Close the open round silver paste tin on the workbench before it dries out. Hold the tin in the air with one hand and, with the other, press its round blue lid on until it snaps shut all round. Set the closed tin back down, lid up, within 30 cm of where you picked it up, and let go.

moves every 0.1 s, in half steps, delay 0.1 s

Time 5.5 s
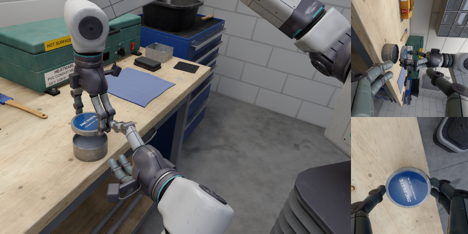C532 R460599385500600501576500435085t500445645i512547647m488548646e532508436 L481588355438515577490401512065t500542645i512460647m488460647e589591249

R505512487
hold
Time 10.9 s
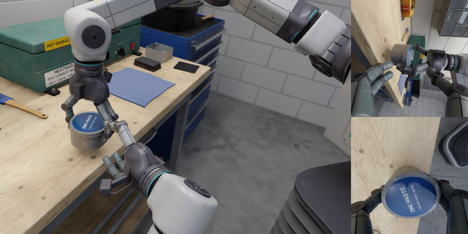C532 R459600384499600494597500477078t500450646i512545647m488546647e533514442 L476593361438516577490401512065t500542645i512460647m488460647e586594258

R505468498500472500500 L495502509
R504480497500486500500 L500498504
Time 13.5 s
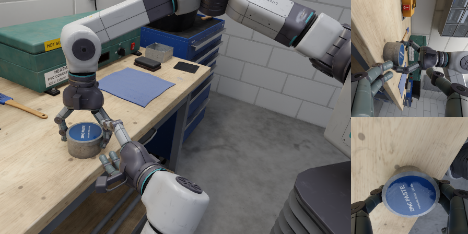C532 R456611386502600491600498494083t500448645i512547647m488548647e530521440 L475594363438516577490401512065t500542645i512460647m488460647e585594260

Rt500490500i500512500m500512500
R503494499i500512500m500511500
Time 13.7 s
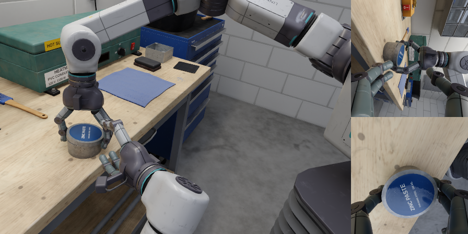C532 R456611386502600491600498494093t500443646i512553647m488554647e530521440 L475594363438515577490401512065t500542645i512460647m488460647e585594260

R504488497505500503500
R502482496510500503500
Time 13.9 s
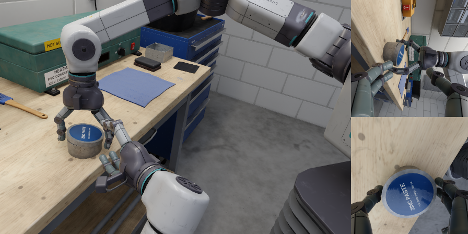C532 R456610386501600492600498494104t500438646i512560647m488560647e530520440 L475594363438516577490401512065t500542645i512460647m488460647e585594260

R501480494514498503500
R502484496514498503500
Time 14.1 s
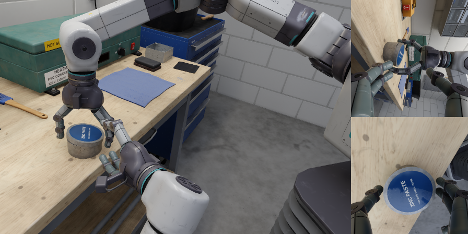C532 R456608385500600497600500495105t500438646i512561647m488560647e529518438 L475594363438515577490401512065t500542645i512460647m488460647e585594260

R502488496
hold
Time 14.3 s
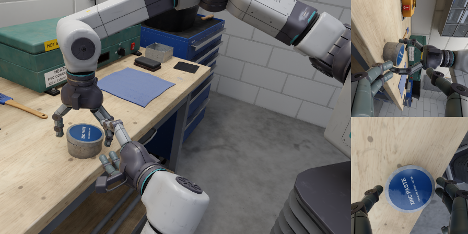C532 R456607385499600500600501495106t500438646i512561647m488560647e529517436 L475594363438515577490401512065t500542645i512460647m488460647e585594260

hold
R503498499500478500500
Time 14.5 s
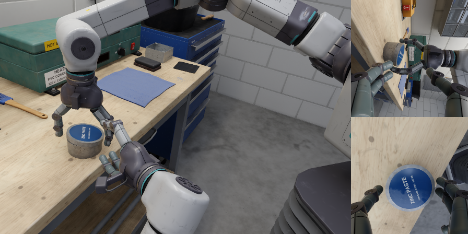C532 R455607385499600500600501495106t500438646i512561647m488560647e529517436 L475594363438516577490401512065t500542645i512460647m488460647e585594260

R503498499500454500500e493518501
R503496499500436500500
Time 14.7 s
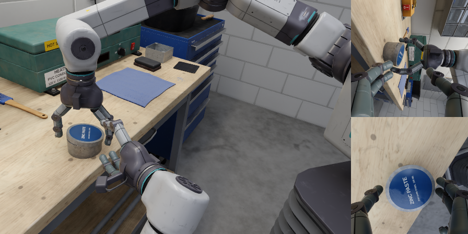C532 R455608385500600500599500511106t500438646i512561647m488560647e529518437 L475594363438516577490401512065t500542645i512460647m488460647e585594260

R503496499500432500500
R502498496500438500500
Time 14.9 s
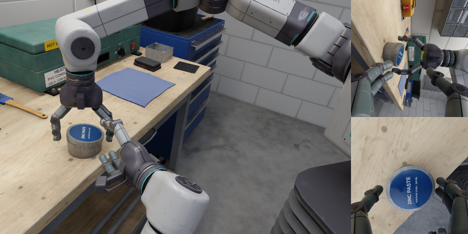C532 R455608385500600500594500535106t500438646i512561647m488560647e529519437 L475594363438515577490401512065t500542645i512460647m488460647e585594261

R502498496500452500500
R499498497500472500500
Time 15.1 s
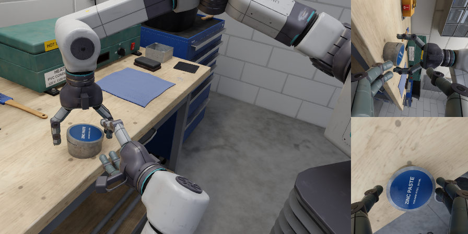C532 R455608385500600500586500552106t500438646i512561647m488560647e529520437 L475594363438515577490401512065t500542645i512460647m488460647e585594261

R497496496
R496496494
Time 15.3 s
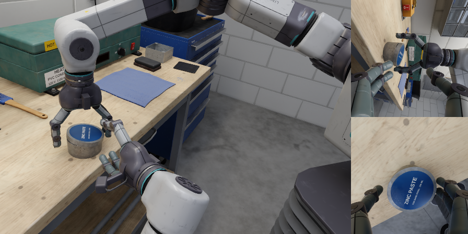C532 R455608385500600500583500556106t500438646i512561647m488560647e529520437 L475594363438515577490401512065t500542645i512460647m488460647e585594261

R496496494
R498496495
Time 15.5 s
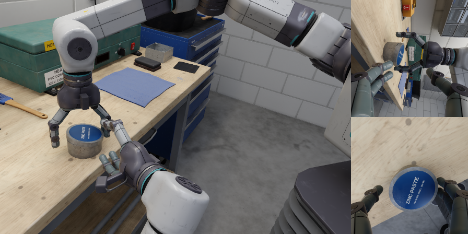C532 R454608384500600500583500556106t500438646i512561647m488560647e528520436 L475594363438515577490401512065t500542645i512460647m488460647e585594261

hold
hold
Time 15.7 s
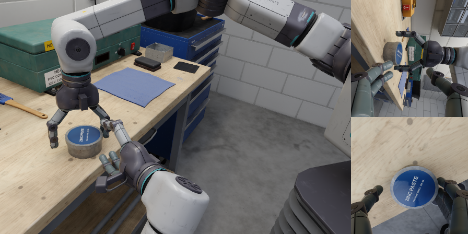C532 R454608384500600500583500556106t500438646i512561647m488561647e528520435 L475594363438515577490401512065t500542645i512460647m488460647e585594261

hold
R509500505
R514504507500504500500
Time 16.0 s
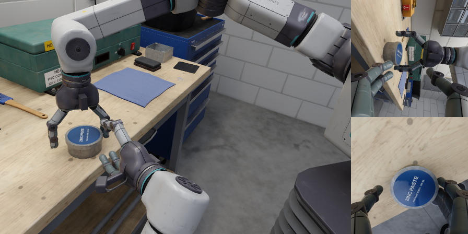C532 R454608384500600500583500556106t500438645i512561647m488561647e528520436 L475594363438515577490401512065t500542645i512460647m488460647e585594261

R513506509493518496500
R507508508484536492500
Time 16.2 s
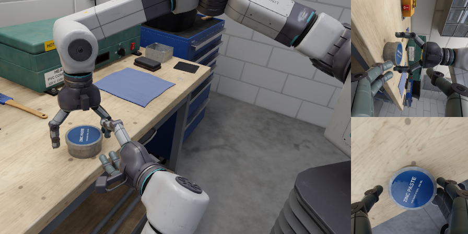C532 R455609385500600499584500554106t500438645i512561647m488561647e529521438 L475594363438515577490401512065t500542645i512460647m488460647e585594261

R502512510479548489500
R502512510476552490500
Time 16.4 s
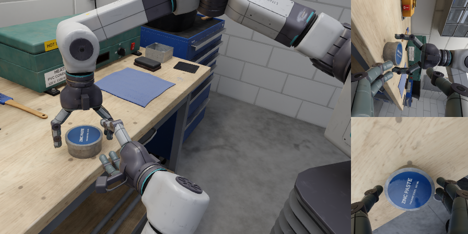C532 R455610386503600492592500540106t500438646i512561647m488561647e529523440 L475594363438515577490401512065t500542645i512460647m488460647e585594261

R504512509476552490500e505512521
R504510509476550490500t500505500i500498500m500498500e505502516
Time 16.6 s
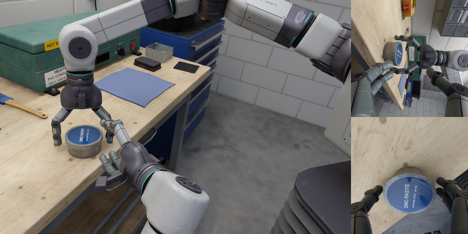C532 R455612386505598482598499522106t500438645i512561647m488561647e530524444 L475594363438516577490401512065t500542645i512460647m488460647e585594261

R504504506481540493500t500511500i500492500m500492500e507498513
R504504504487530494500t500513500i500489500m500489500
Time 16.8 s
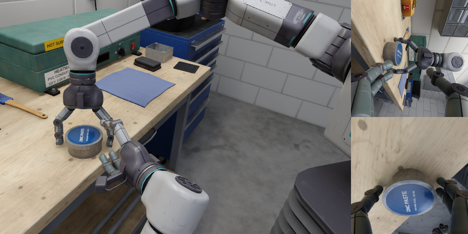C532 R455613387505596474600497504102t500441646i512560647m488560647e532523445 L475594363438515577490401512065t500542645i512460647m488460647e585594260

R502500501493516496500i500489500m500489500
Ri500489500m500489500
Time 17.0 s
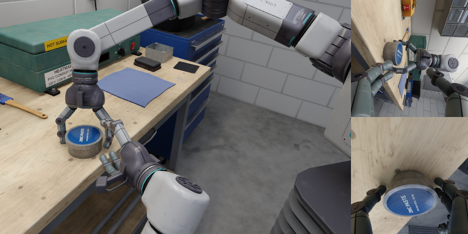C532 R455613387504595469600495495088t500448645i512553647m488552647e532524447 L475594363438515577490401512065t500542645i512460647m488460647e585594260

Rt500504500i500489500m500501500
Rt500506500i500495500m500502500
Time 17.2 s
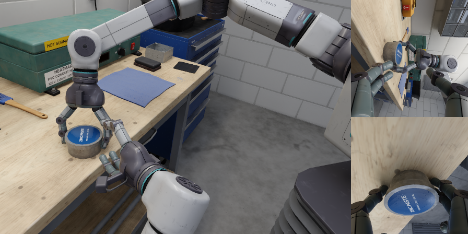C532 R455613387503595469600495495081t500449645i512546647m488549647e532524447 L475594363438515577490401512065t500542645i512460647m488460647e585594261

Rt500508500i500501500
Rt500500501i500497500m500496500
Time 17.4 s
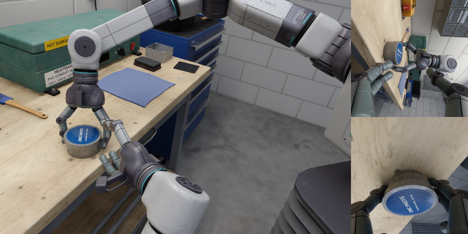C532 R455613387503595469600495495080t500451645i512544647m488551647e532524447 L475594363438515577490401512065t500542645i512460647m488460647e585594261

R506500501t500503501i500493500m500492500
Rt500507500i500489499m500489500
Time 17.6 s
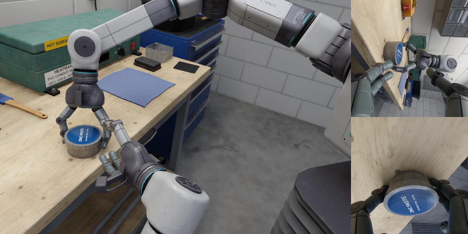C532 R455613387503595469600495494079t500451646i512545647m488550647e532524447 L475594363438515577490401512065t500542645i512460647m488460647e585594261

Rt500509500m500492500 L503496499
Rt500512499i500489499m500491499
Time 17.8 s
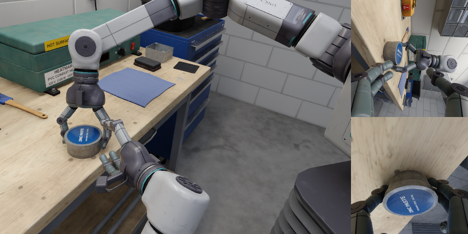C532 R455613388503595469600495495077t500451646i512542647m488547647e532524447 L475594363438515577490401512065t500542645i512460647m488460647e585594261

Rm500491499
hold
R504498500m500491500
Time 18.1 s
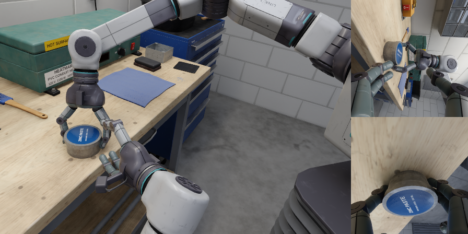C532 R455614388503595469600495495076t500451645i512542647m488547646e532524447 L475594363438515577490401512065t500542645i512460647m488460647e585594261

R504486500 L500496500
R504472500 L497496501
R503450499 L496496504
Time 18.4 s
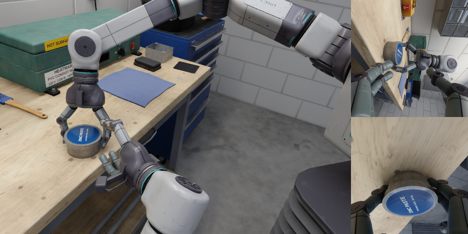C532 R455613388504595469600494495076t500451645i512542647m488547647e533523447 L474594363438516577490401512065t500542645i512460647m488460647e585594261

R503436499 L496494504499500502500
R504428497 L493496505
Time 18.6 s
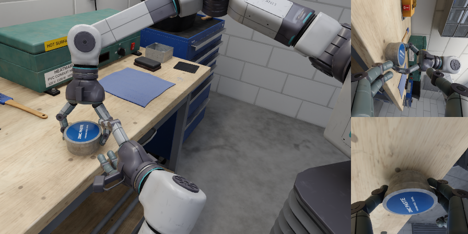C532 R455608388504595469600494495076t500451645i512542647m488547647e534520448 L473594364438516577490401512065t500542645i512460647m488460647e585594262

R502430496 L491496504
R502444496 L491496504
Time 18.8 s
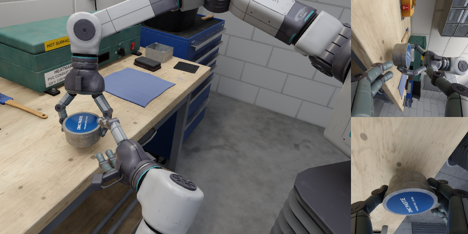C532 R455601388504595469600494495076t500451645i512542647m488547647e535517448 L472594364438516577491401512065t500542645i512460647m488460647e584594264

R501460498 L495496502
R503478499 L499496502
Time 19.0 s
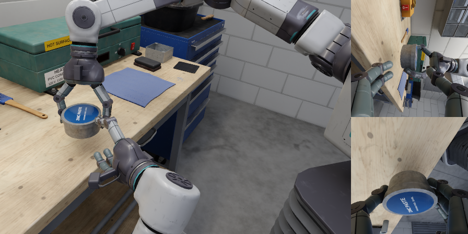C532 R455596388504595469600494495076t500451645i512542647m488547647e535516448 L471594365438515577491401512065t500542645i512460647m488460647e584594265

R503486499
hold
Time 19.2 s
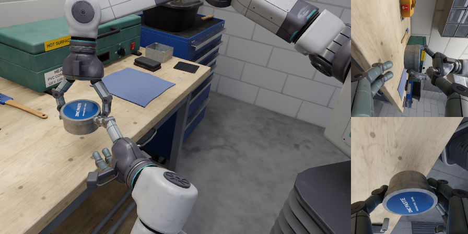C532 R455595388504595469600494495076t500451645i512542647m488547647e535516448 L470594365438515577491401512065t500542645i512460647m488460647e583594266

hold
L490496515
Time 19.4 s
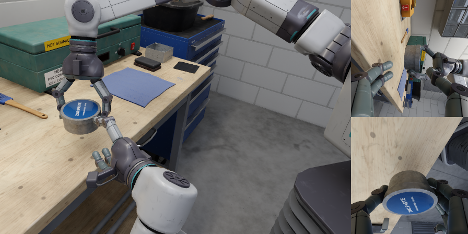C532 R455594388504595469600494495076t500451645i512542647m488547647e535516448 L470594365438515577491401512065t500542645i512460647m488460647e583594266

L474496534
L464496549
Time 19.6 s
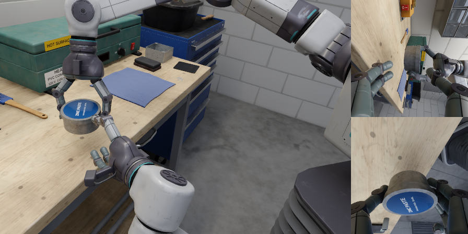C532 R455594388504595469600494495076t500451645i512542647m488547647e535516448 L466594370438516577491401512065t500542645i512460647m488460647e582593271

L457496554t500497500i500503500m500503500
L458494553t500492500i500508500m500508500
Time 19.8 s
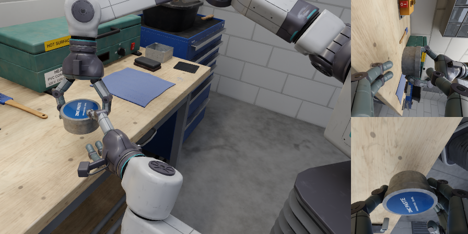C532 R455595388504595469600494495076t500451645i512542647m488547647e535516448 L462594374438515577491401512065t500541645i512460647m488460647e579591280

L466494545t500488500i500512500m500512500
L476496535t500488500i500512500m500512500
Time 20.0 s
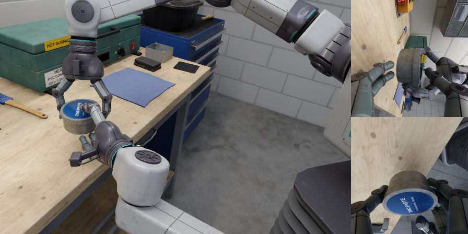C532 R455595388504595469600494495076t500451645i512542647m488547647e535516448 L458594379438515577491401512052t500535646i512466647m488466647e577589288

L484496523498498499500t500488500i500512500m500512500
Lt500497499i500502499m500502499
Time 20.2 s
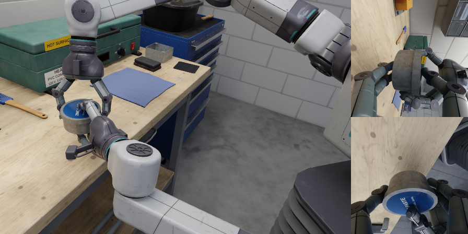C532 R455594388504595469600494495076t500451645i512542647m488547647e535516448 L456594382438516577490401513040t500529646i512472647m488472647e576587293

R504494497 L501494503t500490497i500508498m500507498
Lt500479492i500516495m500516495
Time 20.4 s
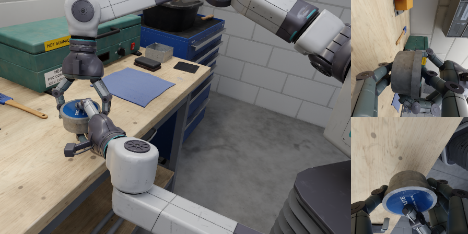C532 R455595388504595469600494495076t500451645i512542647m488546647e535516448 L455594383438516577490401513040t500528645i512471647m488472647e575586293

Lt500472488i500523492m500522492
Lm500522493
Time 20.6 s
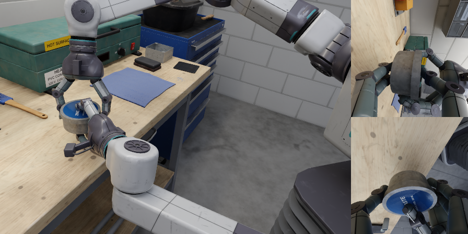C532 R455595388504595469600494495076t500451645i512542647m488546647e535516448 L455594383438516577490401513037t500527644i512472646m488473646e575586293

Lt500471488i500525492m500524492
Lt500472489
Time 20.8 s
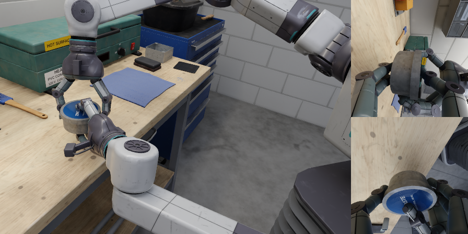C532 R455594388504595469600494495076t500451645i512542647m488546647e535516448 L455594383438516577490401513036t500526644i512473646m488473646e575586293

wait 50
Lt500473489
hold
hold
hold
Lt500483495i500515496m500515496
L506494496t500497500i500503500m500503500
Lt500501500i500499500m500499500
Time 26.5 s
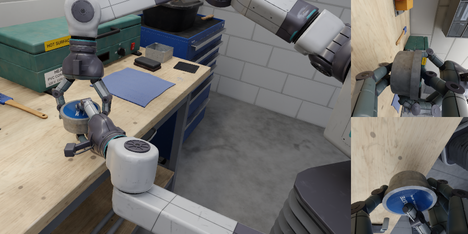C532 R455594388504595469600494495076t500451645i512542647m488546647e535516448 L455594383438516577490401513037t500527644i512473646m488473646e575586293

L506494496t500501500i500499500m500499500
L513496488t500501499i500498499m500498499
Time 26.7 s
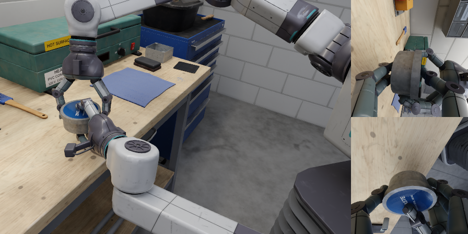C532 R455594388504595469600494495076t500451645i512542647m488547647e535516448 L455594383438516577490401513040t500528645i512471646m488472646e575586293

L521496477t500502500i500498500m500498500
L527494464t500508500i500493500m500493500
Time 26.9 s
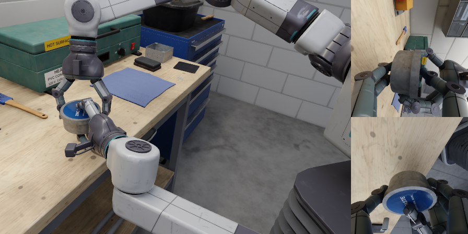C532 R455595388504595469600494495076t500451645i512542647m488547647e535516448 L457594381438516576490401513042t500529644i512470646m488470646e576588289

L535490457t500512501i500490501m500489501
L541488449i500491500
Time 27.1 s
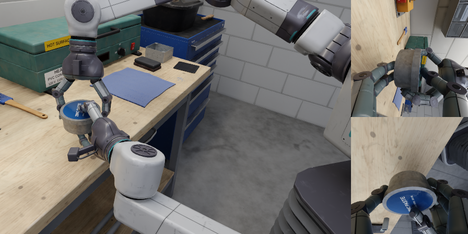C532 R455595387504595469600494495077t500451645i512542647m488547647e535516448 L460593377438516576490401513054t500535645i512465647m488465646e577590282

R504496500 L546486445t500506501m500494500
R504506500 L548480444t500503500
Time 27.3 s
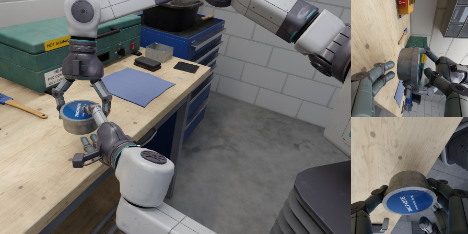C532 R455595387504595469600494495077t500451645i512542647m488547647e535516448 L464593372437516576490401513062t500540645i512461647m488461647e579591273

R504518502497500501500 L548472446
R502532501496500500500 L542466452t500501500
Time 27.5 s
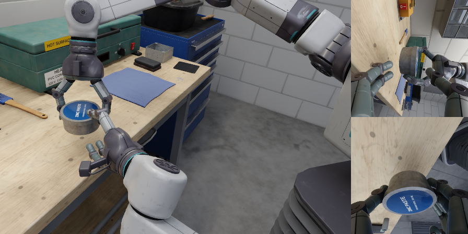C532 R455597388504595469600494495077t500451645i512542647m488547647e535517448 L470590365437516576490401513065t500542645i512459646m488459647e581590264

R502542501 L532466463
R503546499496502500500 L523468476
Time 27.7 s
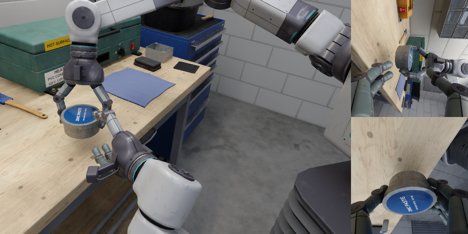C532 R455601388504595468600494495077t500451645i512542647m488547647e534519448 L472588362437516576490401513066t500542645i512459646m488459647e582588257

R504542500 L514472485
R504536502497500501500 L510482494
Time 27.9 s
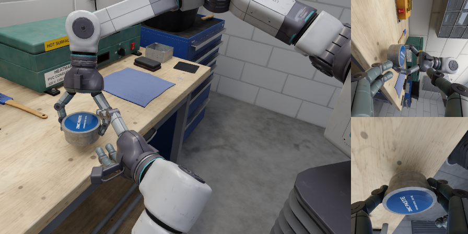C532 R455606388504594466600494494077t500451645i512542647m488547647e534521448 L474585360438516576490401513066t500542645i512459646m488459647e582587254

R504528502497500501500 L506490496
R503520499497500501500
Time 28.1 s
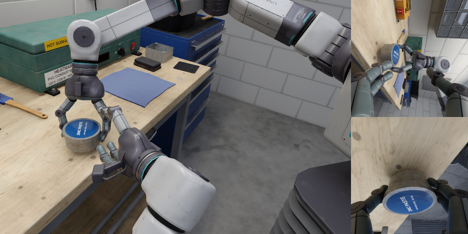C532 R455611388504594465600494495077t500451645i512542647m488547647e533523448 L475584359438516576490401513066t500542645i512459646m488459647e582586254

R504514497t500509500i500493500m500493500
R504506497t500503500i500498500m500498500
